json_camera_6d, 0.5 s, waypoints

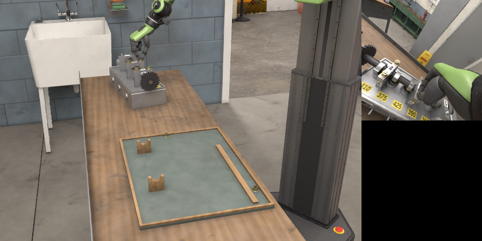R -173 -276 1843, 0 89 45, -94 16 -31, 0, tips 16 41 123, 17 55 124, 7 45 70, -11 42 62. Base. Camera 1562, -1 -90 -43
{"arm": {"position": [-0.173, -0.276, 1.843], "rotation": [0.349, 0.424, -0.836, -0.937, 0.159, -0.310], "gripper": 0.000, "thumb": [0.016, 0.041, 0.123], "index": [0.017, 0.055, 0.124], "middle": [0.007, 0.045, 0.070], "ring": [-0.011, 0.042, 0.062]}, "base": [0.000, 0.000, 0.000]}

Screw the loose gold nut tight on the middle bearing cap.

{"arm": {"position": [-0.172, -0.275, 1.846], "rotation": [0.349, 0.424, -0.836, -0.937, 0.161, -0.310], "gripper": 0.002, "thumb": [0.004, 0.037, 0.124], "index": [0.027, 0.058, 0.125], "middle": [0.007, 0.045, 0.069], "ring": [-0.011, 0.042, 0.062]}, "base": [0.000, 0.000, -0.001]}
